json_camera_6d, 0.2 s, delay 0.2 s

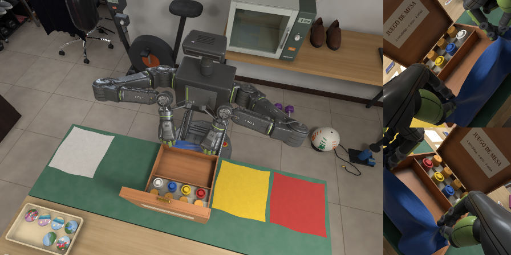R -96 73 1096, -3 58 81, 11 81 -58, 0, tips 16 42 123, 25 50 126, 7 49 124, -10 43 56, -22 42 51. L 66 103 1086, -2 54 84, 56 -69 46, 0, tips 16 -35 123, 21 -48 125, 3 -45 125, -13 -47 122, -28 -49 110. Base. Camera 1864, 1 -54 -84
{"right": {"position": [-0.096, 0.073, 1.096], "rotation": [0.993, -0.070, 0.092, 0.110, 0.809, -0.577], "gripper": 0.000, "thumb": [0.016, 0.042, 0.123], "index": [0.025, 0.050, 0.126], "middle": [0.007, 0.049, 0.124], "ring": [-0.010, 0.043, 0.056], "little": [-0.022, 0.042, 0.051]}, "left": {"position": [0.066, 0.103, 1.086], "rotation": [-0.828, -0.483, 0.284, 0.560, -0.691, 0.458], "gripper": 0.000, "thumb": [0.016, -0.035, 0.123], "index": [0.021, -0.048, 0.125], "middle": [0.003, -0.045, 0.125], "ring": [-0.013, -0.047, 0.122], "little": [-0.028, -0.049, 0.110]}, "base": [0.000, 0.000, 0.000]}

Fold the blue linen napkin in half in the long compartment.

{"right": {"position": [-0.105, 0.114, 1.099], "rotation": [0.993, -0.061, 0.102, 0.111, 0.773, -0.624], "gripper": 0.000, "thumb": [0.020, 0.071, 0.109], "index": [0.018, 0.032, 0.118], "middle": [0.005, 0.038, 0.116], "ring": [-0.010, 0.043, 0.056], "little": [-0.021, 0.041, 0.051]}, "left": {"position": [0.058, 0.140, 1.090], "rotation": [-0.828, -0.481, 0.289, 0.560, -0.682, 0.469], "gripper": 0.000, "thumb": [0.019, -0.064, 0.110], "index": [0.019, -0.029, 0.116], "middle": [0.005, -0.038, 0.121], "ring": [-0.013, -0.048, 0.122], "little": [-0.028, -0.049, 0.110]}, "base": [0.000, 0.000, 0.000]}
